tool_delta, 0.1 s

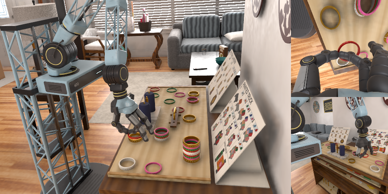R -117 618 1033, 11 99 -5, 90 -13 -42, 0, tips 0 -14 158, 30 95 176, 0 6 161, -30 95 176. Base. Camera 723, -3 40 92, 100 7 0

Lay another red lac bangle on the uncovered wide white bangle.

R450503523500501495501t500512492i500500500m500482488r500500500 B500500500
